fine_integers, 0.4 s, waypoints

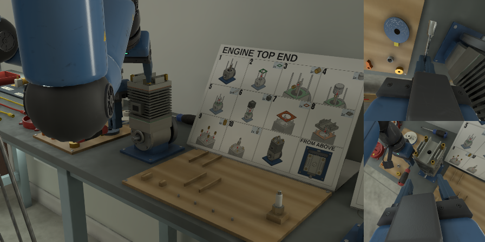R 447 72 224, 52 42 -74, 62 -78 -1, 65. L 518 226 54, -5 -12 -99, 11 -99 11, 6. Base. Camera -175 -603 415, 72 61 -31, 65 -76 0
44666,7182,22428,-25751,-8939,-9872,6494,51811,22580,5399,30186,1582,-909,606,0,0,0

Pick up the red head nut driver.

44643,7099,22415,-25801,-8845,-9791,6494,51282,24753,12399,25799,9473,-1792,0,-39,-1,1
